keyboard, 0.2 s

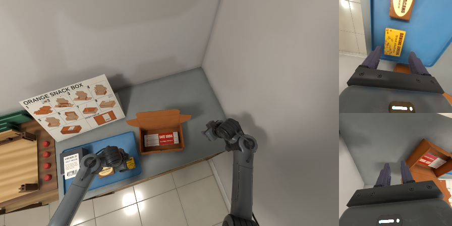R 191 817 230, -20 95 24, -76 0 -65, 30. L -237 901 86, 0 100 -1, -30 1 95, 76. Base. Head 12 68. Camera 977, 0 93 37, 100 0 0

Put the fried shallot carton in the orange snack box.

L> a2 f16 s7 q1 x3
